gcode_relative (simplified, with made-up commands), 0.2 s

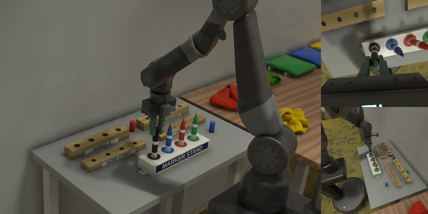R 466 47 142, 1 0 -100, -15 -99 0, 21. Base. Camera -517 1135 960, 60 -67 -44, -72 -69 8

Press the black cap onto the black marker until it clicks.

G91 G1 X0.8 Y0.1 Z6.2 A-0.1 B0.2 C-0.1 S9.0
